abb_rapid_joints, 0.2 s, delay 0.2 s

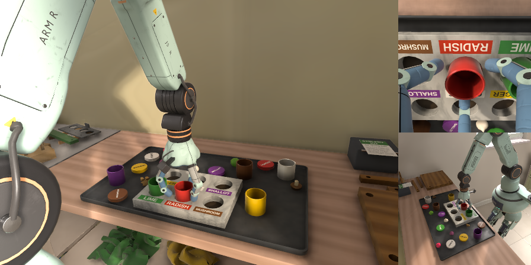R joints 3 21 124 1 27 -65, 379 -24 892, 1 0 -100, 49 87 0, 65, tips 0 -41 146, 35 20 147, -35 20 147. Torso joints 278. Base. Camera -128 -295 1267, 86 37 -35, 38 -92 -5
MoveAbsJ [3.4,20.8,124.5,0.8,26.6,-64.5], vmax, fine, tool0;
g_MoveTo 65.2;
Set_thumb [0.0,-40.9,146.5];
Set_index [35.2,19.9,146.5];
Set_middle [-35.1,20.2,146.5];
Set_torso [277.7];
Set_base [0.0,0.0,0.0];

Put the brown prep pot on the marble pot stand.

MoveAbsJ [4.4,17.1,121.5,0.9,33.4,-65.5], vmax, fine, tool0;
g_MoveTo 66.1;
Set_thumb [0.0,-40.6,146.5];
Set_index [35.6,20.1,146.5];
Set_middle [-35.6,20.7,146.5];
Set_base [-0.2,-0.1,0.0];
